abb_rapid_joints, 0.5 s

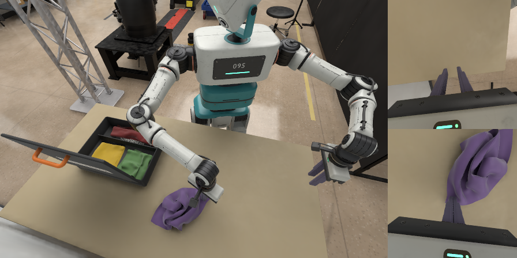R joints 78 32 -88 80 -99 84 92, 531 -181 17, 0 0 -100, -69 -72 0, 0. L joints 79 45 -79 86 82 -93 -71, 522 269 82, 0 0 -100, -93 36 0, 30. Torso joints 395. Base. Camera 746 -230 780, -61 4 -79, 10 99 -2
T_ROB_R: MoveAbsJ [77.9,32.0,-88.3,79.6,-99.2,83.6,91.6], vmax, fine, tool0;
T_ROB_R: g_MoveTo 0.0;
T_ROB_L: MoveAbsJ [78.8,45.0,-78.6,86.2,81.5,-92.8,-71.1], vmax, fine, tool0;
T_ROB_L: g_MoveTo 30.0;
Set_torso [395.5];
Set_base [0.0,0.0,0.0];

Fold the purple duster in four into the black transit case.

T_ROB_R: MoveAbsJ [78.3,32.4,-88.1,80.2,-98.9,84.1,91.6], vmax, fine, tool0;
T_ROB_R: g_MoveTo 30.0;
